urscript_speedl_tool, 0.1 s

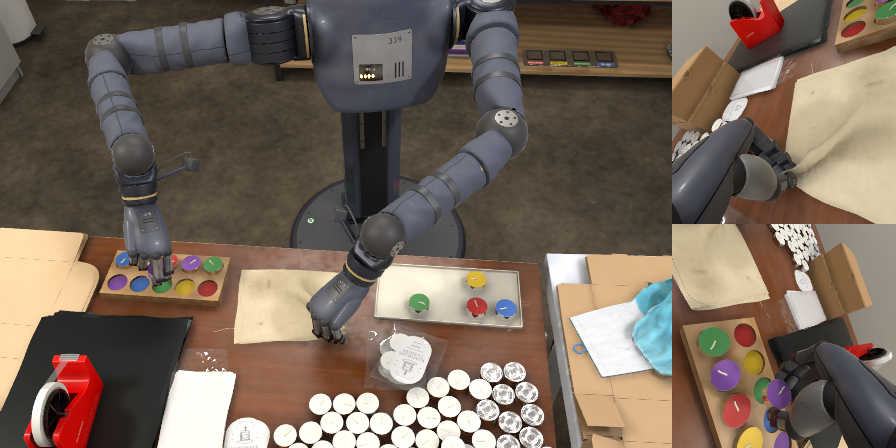R -390 966 746, -27 96 -3, 42 9 -90, 31, tips 15 25 124, 24 71 125, 6 70 125, -10 43 56, -22 42 51. L -63 1015 637, 0 100 0, 83 0 56, 0, tips 14 -37 125, 21 -52 126, 3 -52 126, -13 -47 121, -28 -49 110. Base. Camera 1032, -4 76 65, 100 5 0

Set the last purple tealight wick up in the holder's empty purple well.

speedl(in_tool([-0.152, -0.089, 0.034, -0.24, 0.41, -0.41]), a=5) # right
rq_move(214) # right
set_thumb([0.000, 0.000, 0.000]) # right
set_index([0.000, 0.000, 0.000]) # right
set_middle([0.000, 0.000, 0.000]) # right
set_ring([0.000, 0.000, 0.000]) # right
set_little([0.000, 0.000, 0.000]) # right
speedl(in_tool([0.000, 0.000, 0.000, 0.00, 0.00, 0.00]), a=5) # left
rq_move(255) # left
set_thumb([0.000, 0.000, 0.000]) # left
set_index([0.000, 0.000, 0.000]) # left
set_middle([0.000, 0.000, 0.000]) # left
set_ring([0.000, 0.000, 0.000]) # left
set_little([0.000, 0.000, 0.000]) # left
set_base([0.000, 0.000, 0.00])
